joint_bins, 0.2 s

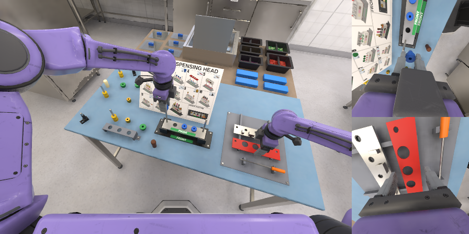R joints 114 79 39 113 -76 -74 -18, 411 -387 47, 0 0 -100, -95 30 0, 72. L joints 129 6 40 87 -22 -69 -40, 523 46 204, 0 0 -100, -96 30 0, 27. Torso joints 813. Base. Head 0 55. Camera 123 0 693, 57 0 -82, 0 -100 0

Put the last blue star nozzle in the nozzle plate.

128 127 128 128 128 128 128 195 114 113 128 112 127 133 130 1 128 128 128 128 128 128
